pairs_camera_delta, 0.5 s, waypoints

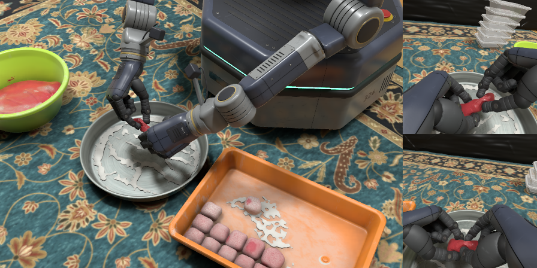R -139 -28 1065, 38 87 33, -74 49 -45, 2, tips 15 33 124, 16 57 125, 6 44 69, -10 41 61, -22 40 55. L -123 0 1075, -48 7 87, 74 -50 45, 2, tips 15 -33 124, 16 -57 125, 6 -44 69, -10 -41 61, -21 -40 55. Camera 897, 0 -67 -74

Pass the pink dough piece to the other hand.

R: position x=-1 y=-1 z=+1 grip=+26 thumb thumb_x=-1 thumb_y=-17 thumb_z=+1 index index_x=-1 index_y=+19 index_z=+1 middle middle_x=+0 middle_y=+0 middle_z=+3 ring ring_x=+0 ring_y=+0 ring_z=+3 little little_x=+0 little_y=+0 little_z=+3 | L: position x=+0 y=+0 z=+0 grip=-2 thumb thumb_x=+0 thumb_y=-3 thumb_z=-1 index index_x=+0 index_y=+3 index_z=-1 middle middle_x=+0 middle_y=+0 middle_z=+0 ring ring_x=+0 ring_y=+0 ring_z=+0 little little_x=+1 little_y=+0 little_z=+0
